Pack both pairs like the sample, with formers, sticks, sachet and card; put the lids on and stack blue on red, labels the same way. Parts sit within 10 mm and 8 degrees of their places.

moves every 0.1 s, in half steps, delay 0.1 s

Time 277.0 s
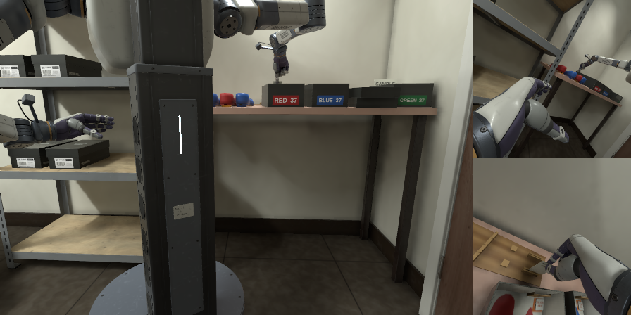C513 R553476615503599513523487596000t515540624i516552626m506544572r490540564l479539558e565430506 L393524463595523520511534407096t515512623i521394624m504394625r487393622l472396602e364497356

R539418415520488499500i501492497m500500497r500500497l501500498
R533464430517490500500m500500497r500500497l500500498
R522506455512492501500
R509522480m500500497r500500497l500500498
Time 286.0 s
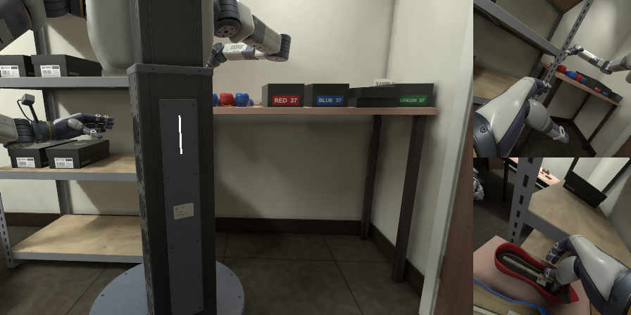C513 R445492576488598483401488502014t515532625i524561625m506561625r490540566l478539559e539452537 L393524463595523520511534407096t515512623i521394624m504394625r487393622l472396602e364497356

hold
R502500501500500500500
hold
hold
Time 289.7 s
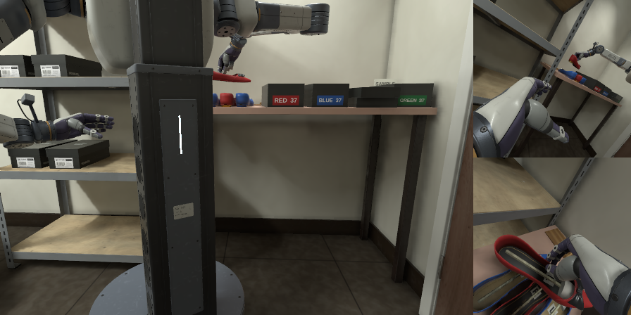C513 R483474575481598499459493591000t514541624i524552625m506554624r490542556l478541551e567434501 L393524463595523520511534407096t515512623i521394624m504394625r487393622l472396602e364497356

R584482499496570499500
R582482499496568499500
R580482498496568499500
R582482499496570499500
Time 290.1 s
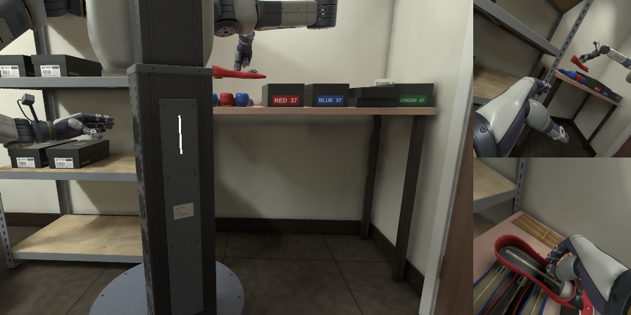C513 R500471575483598507506494600000t514541624i524552625m506554624r490542556l478541551e570431492 L393524463595523520511534407096t515512623i521394624m504394625r487393622l472396602e364497356

R580482498497570500500
R582482499497570500500
R582482499497570500500
R580482501496568502500
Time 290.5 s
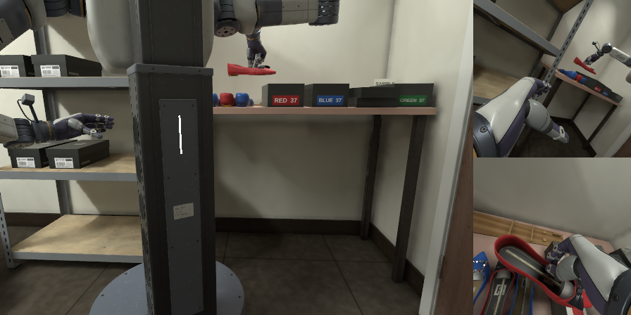C513 R517467575487598513552496585000t514541624i524552625m506554624r490542556l478541551e571429490 L393524463595523520511534407096t515512623i521394624m504394625r487393622l472396602e364497356

R580484501496568502500
R580484501496568502500e495508521
R580488501496570502500e495512524
R578508501498566503500
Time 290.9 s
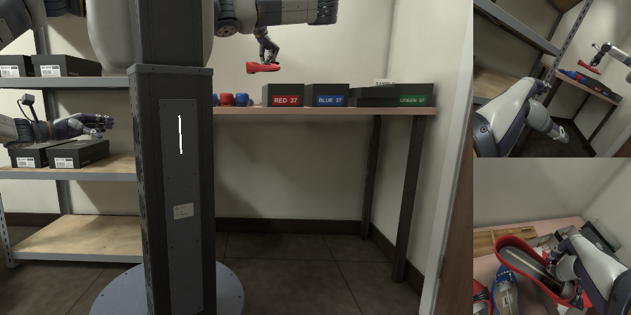C513 R534464576493598516585498552000t514541624i524552625m506554624r490542556l478541551e570429492 L393524463595523520511534407096t515512623i521394624m504394625r487393622l472396602e364497356

R569532500499560502500
R550550499499544502500
R529552501499526502500
R512534501
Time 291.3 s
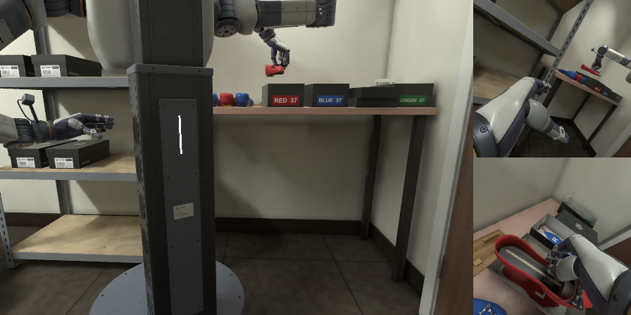C513 R548469576498598518599500514000t514541624i524552625m506554624r490542556l478541551e570430495 L393524463595523520511534407096t515512623i521394624m504394625r487393622l472396602e364497356

hold
hold
hold
hold
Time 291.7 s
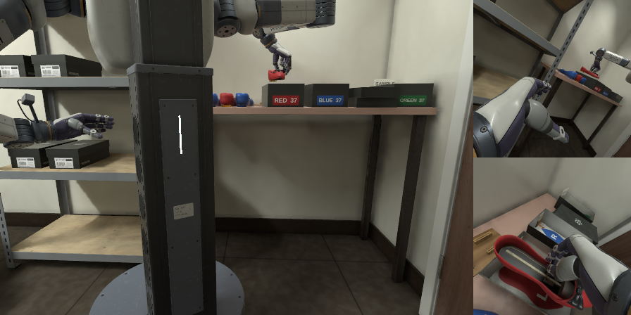C513 R550473576498598517600500509000t514541624i524552625m506554624r490542556l478541551e569430495 L393524463595523520511534407096t515512623i521394624m504394625r487393622l472396602e364497356

R500520500500502500500
R498544499
R496556499
R493556500
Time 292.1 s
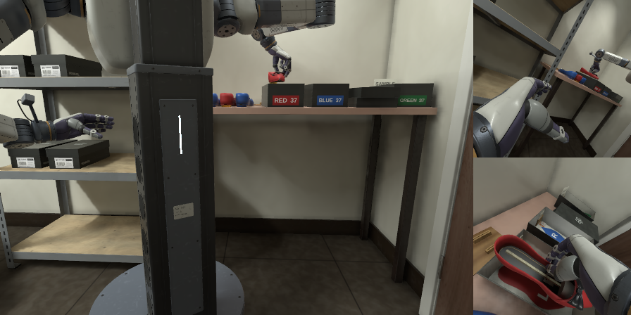C513 R549477576498598517600500509000t514541624i524552625m506554624r490542556l478541551e569430495 L393524463595523520511534407096t515512623i521394624m504394625r487393622l472396602e364497356

R490554500
R488552499
R491550499
R496552499
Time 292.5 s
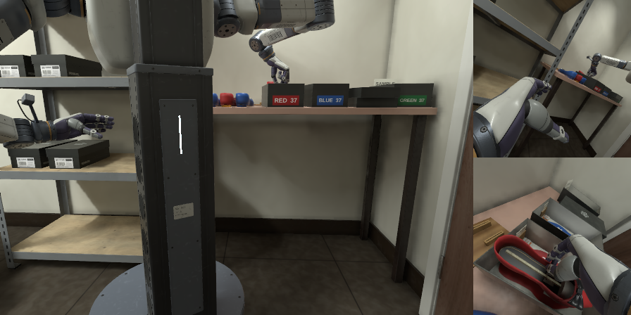C513 R548489576498598518600500509000t514541624i524552625m506554624r490542556l478541551e569430497 L393524463595523520511534407096t515512623i521394624m504394625r487393622l472396602e364497356

R498550499
R500546500
R500538500
R500528500
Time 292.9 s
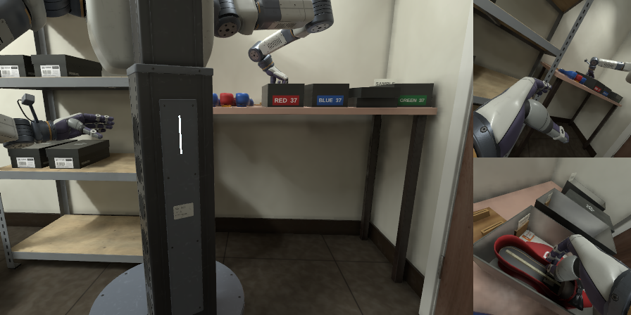C513 R547499576498598517600500509000t514541624i524552625m506554624r490542556l478541551e568431499 L393524463595523520511534407096t515512623i521394624m504394625r487393622l472396602e364497356

R500514500
hold
hold
hold
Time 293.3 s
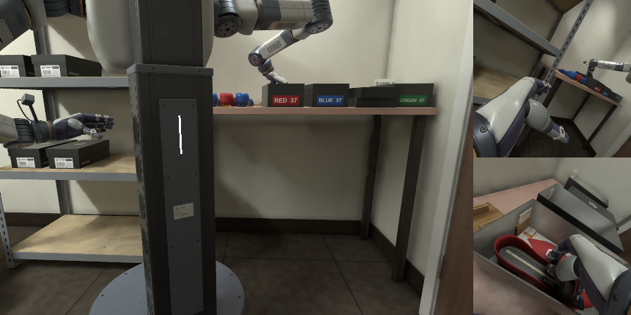C513 R547503576498598518600500509000t514541624i524552625m506554624r490542556l478541551e568431500 L393524463595523520511534407096t515512623i521394624m504394625r487393622l472396602e364497356

R497500500t503523490i497490495m499490495
R496498499t501500500i500499500m500499500
R493490500t500498500i500502500m500502500
R496476499t500496500i500504500m500504500
R497444500t500495500i500507500m500506500r500499502l500499501
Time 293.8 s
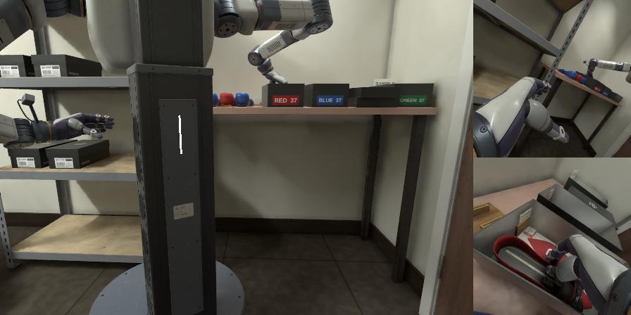C513 R546501576498598517600500509003t514538624i524554625m506556625r490542556l478541551e568431500 L393524463595523520511534407096t515512623i521394624m504394625r487393622l472396602e364497356

R498416499500498500500t500495500i500508500m500506500r500497503l500498505
R487406498498484499500i500504500m500503500r500499506e508498479
R471412496496466499500t501498500r500499504
R453440496494448498500r500500503l501500502
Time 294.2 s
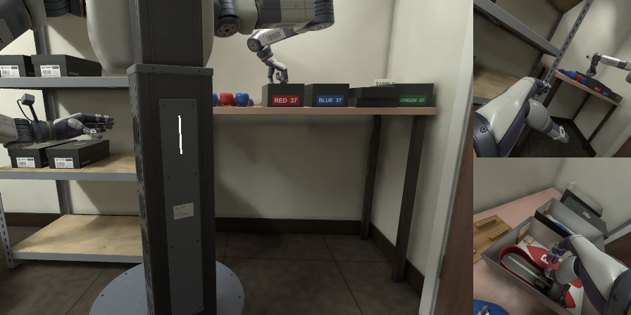C513 R544485576497599517599500516014t514533624i524561625m506562625r490540561l478539555e569430497 L393524463595523520511534407096t515512623i521394624m504394625r487393622l472396602e364497356

R445466495492438497500r500500502l501500502
R437482495492432497500r500500502
R439488496494434498500r500500502l500500502
R437492495495432497500r500500502
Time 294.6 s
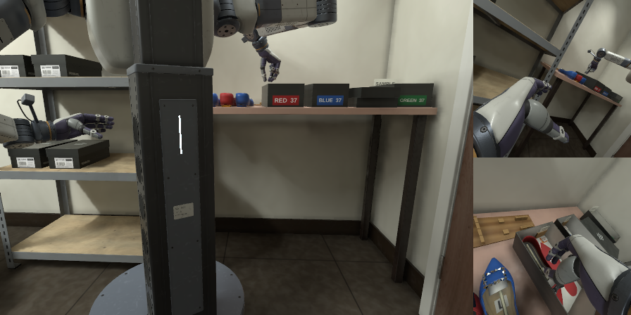C513 R533478574494599510583500555014t515532624i524561625m506562625r490540563l479539557e570429493 L393524463595523520511534407096t515512623i521394624m504394625r487393622l472396602e364497356

R437496495495432494500r500500502l500500502
R437502495495432494500r500500502
R439508496496432495500
R437512495497432493500e502506497
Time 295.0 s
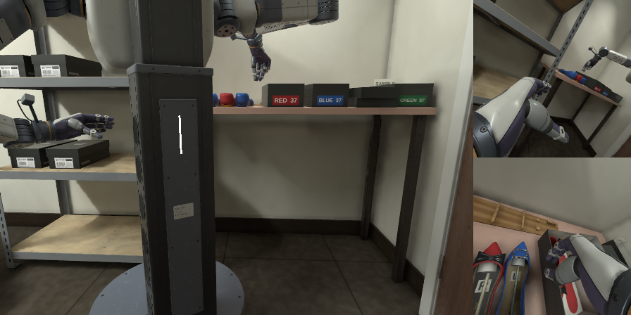C513 R520478573495600503549500587014t515532624i524561625m506562625r490540566l478539559e570428491 L393524463595523520511534407096t515512623i521394624m504394625r487393622l472396602e364497356

R439514493497432493500
R436516494497434493500
R439516493500432493500
R436516494500432493500
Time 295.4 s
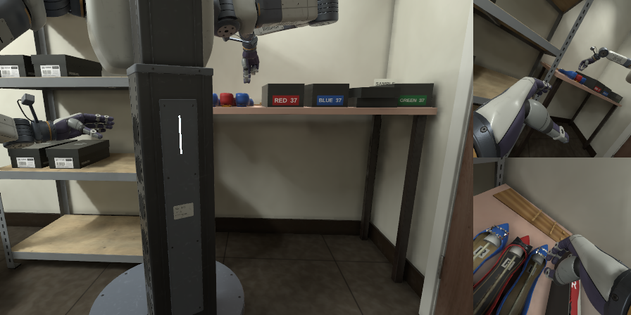C513 R508481572499600500504500600014t515532624i524561625m506562625r490540566l478539560e570429491 L393524463595523520511534407096t515512623i521394624m504394625r487393622l472396602e364497356

R439514493502434494500
R437514492502432494500
R437514492503432492500
R439514493505432493500
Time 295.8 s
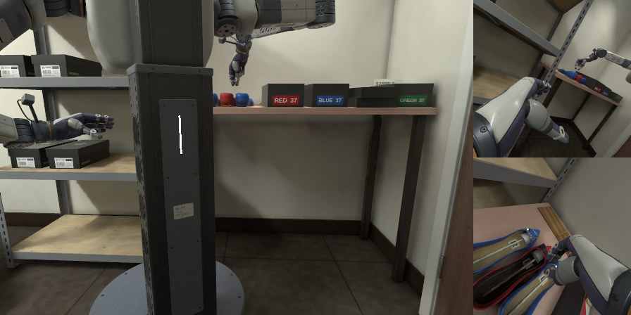C513 R496484570504600502458500591014t515532624i524561625m506562625r490540566l478539560e569430495 L393524463595523520511534407096t515512623i521394624m504394625r487393622l472396602e364497356

R437516492503432495500
R440514492505434496500
R440514492506434495500
R439516493508432496500
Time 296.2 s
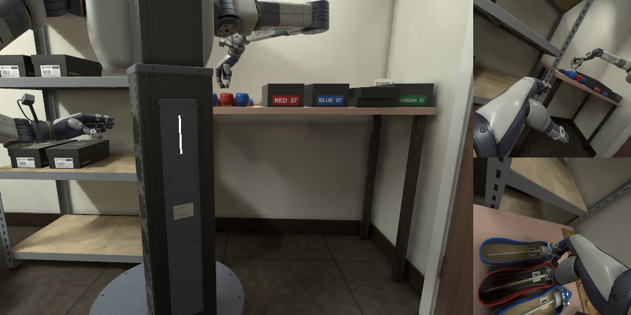C513 R483487569506600508421500562014t515532624i524561625m506562625r490540566l478539560e567433502 L393524463595523520511534407096t515512623i521394624m504394625r487393622l472396602e364497356

R439518493507432497500
R440518492507434497500
R444516492507438497500
R456512493506448499500
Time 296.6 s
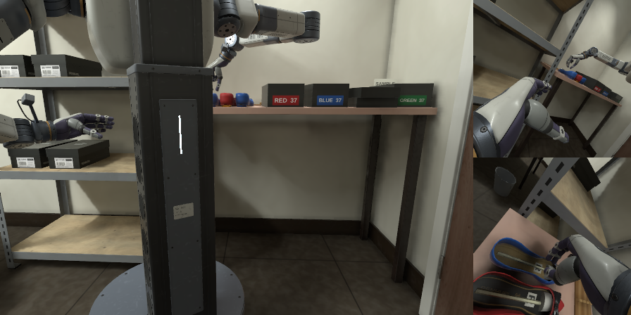C513 R471490567503599514402500520014t515532624i524561625m506562625r490540566l478539560e562438512 L393524463595523520511534407096t515512623i521394624m504394625r487393622l472396602e364497356

R469508495504462501500
R484504498502480501500
hold
hold
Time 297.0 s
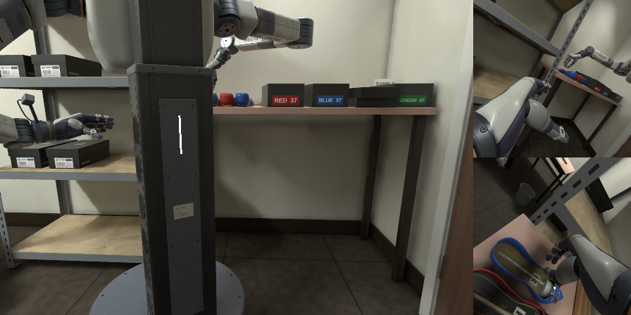C513 R465491567499599517400500497014t515532624i524561625m506562625r490540566l478539560e558442518 L393524463595523520511534407096t515512623i521394624m504394625r487393622l472396602e364497356

hold
R500518497
R501536496
R501548496501498498500
R501544498
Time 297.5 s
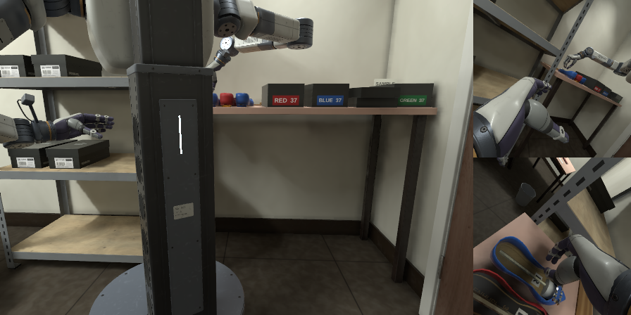C513 R465495566499599517400500497014t515532624i524561625m506562625r490540566l478539560e558443518 L393524463595523520511534407096t515512623i521394624m504394625r487393622l472396602e364497356

R498536499
R500526500
R500514500
hold
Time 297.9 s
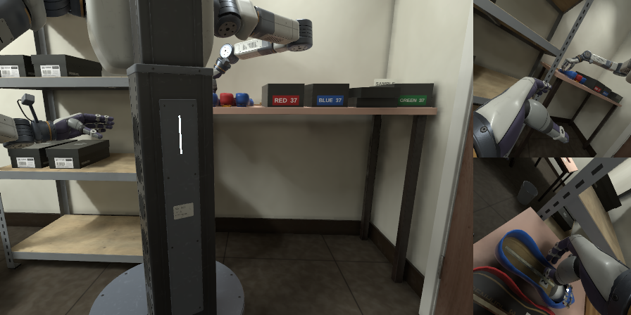C513 R465502566500598517400500496014t515532624i524561625m506562625r490540566l478539560e558444519 L393524463595523520511534407096t515512623i521394624m504394625r487393622l472396602e364497356

hold
Rt500504500i500496500m500496500
hold
Rt500504500i500496500
Rt500504500i500496500m500496500
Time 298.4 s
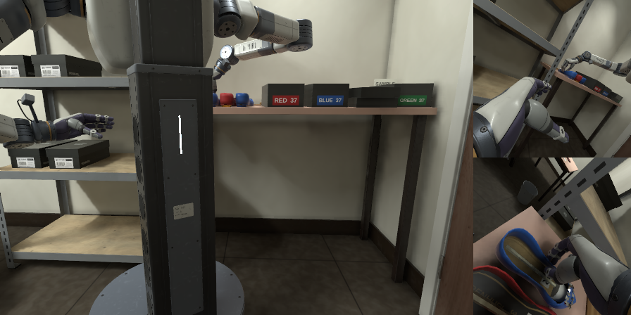C513 R465503566500598517400500496009t515535624i524558625m506559625r490540566l478539560e558444519 L393524463595523520511534407096t515512623i521394624m504394625r487393622l472396602e364497356

Rt500504500i500496500
Rt500504500i500496500m500496500
Rt500499500i500495500m500501500
Rt501516494i498493497m500493497r500500499l501500499
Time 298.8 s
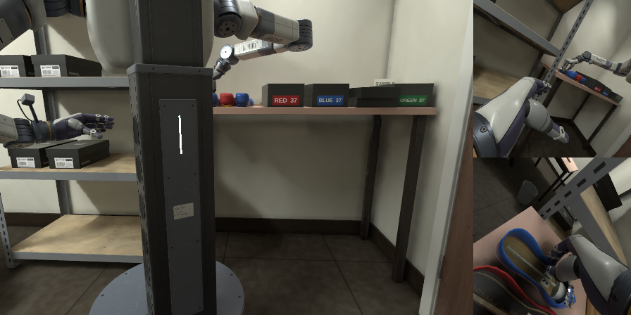C513 R465503566500598518400500496002t515538625i524554625m506556625r490540566l478539560e558444519 L393524463595523520511534407096t515512623i521394624m504394625r487393622l472396602e364497356

Rt504532484i496486493m499486492r500500497l501500497
Rt506543473i495481489m498480488
R500494500t506541474i496480489r500500497l501500497
R500468500t506540475i496479489r500500497l501500497
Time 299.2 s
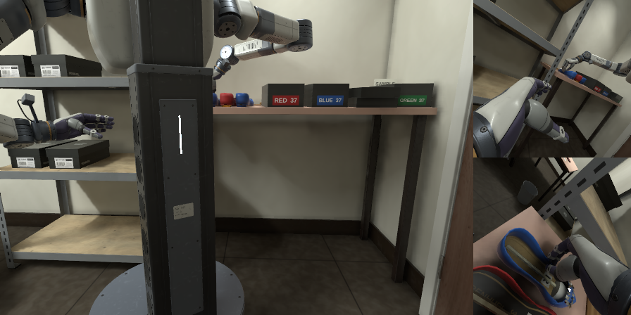C513 R465503566500598517400500496000t515541624i523553625m507554624r490540564l479539557e558444519 L393524463595523520511534407096t515512623i521394624m504394625r487393622l472396602e364497356

R500436500r500500497
R507402500t506539476r500500497l500500498
R523386499r500500497l500500498
R554392499
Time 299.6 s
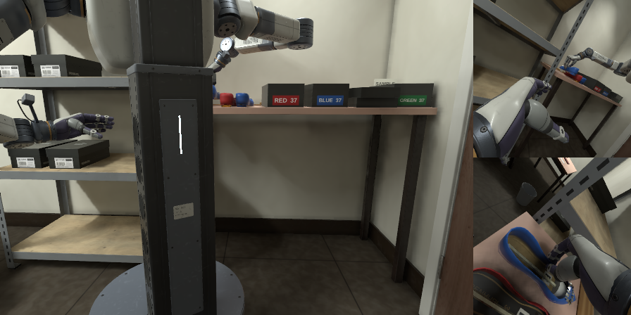C513 R465492566500598518400500496000t515541623i523553625m507554624r490540560l479539554e558442518 L393524463595523520511534407096t515512623i521394624m504394625r487393622l472396602e364497356

R587416498500500497500
R613450497r500501498l500501499e542470427
R623474496500500497500
R629488498500498497500
